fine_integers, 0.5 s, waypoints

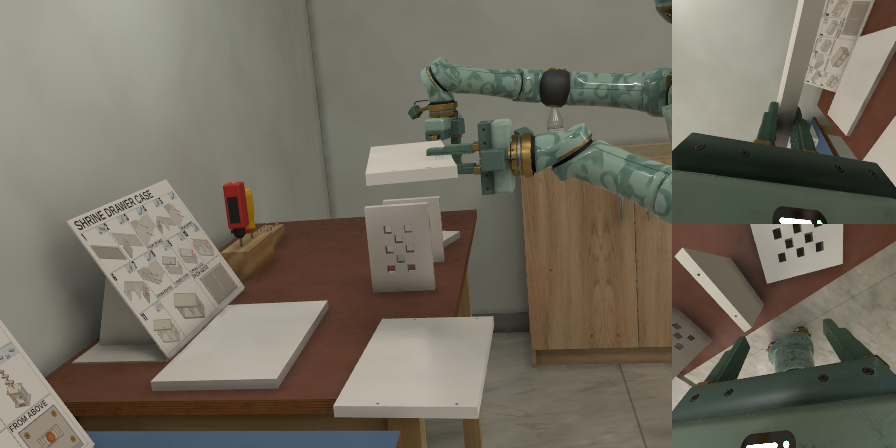R 616 -282 1009, 0 -1 -100, -34 -94 1, 100. L 580 313 1114, 100 -9 1, 1 1 -100, 17. Base. Camera 446 1583 1297, 23 -95 -21, -97 -21 -11
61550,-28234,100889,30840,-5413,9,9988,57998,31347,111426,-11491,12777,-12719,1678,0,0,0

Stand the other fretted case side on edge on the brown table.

61669,-28391,100856,30857,-5403,-4,9988,58079,31176,111591,-11533,12739,-12784,0,3542,-3943,-1
